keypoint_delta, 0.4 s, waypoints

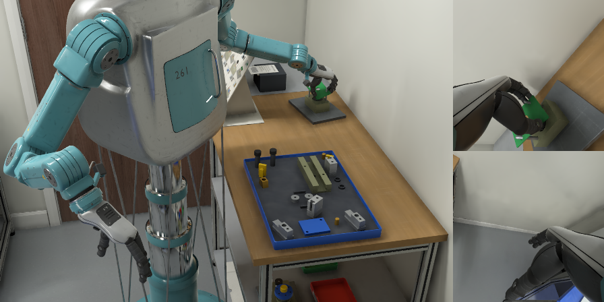R -213 795 884, 0 100 0, 84 0 -55, 96, tips 15 -12 123, 21 106 124, 4 106 125. L 345 946 1976, 2 94 34, -94 13 -32, 46, tips 16 -18 124, 23 -80 125, 7 -79 125. Base. Camera 1888, 0 52 85, 100 1 0

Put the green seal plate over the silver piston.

R499500500 L500492513512504478483513470t500488498i500511499m500510498 B500500500
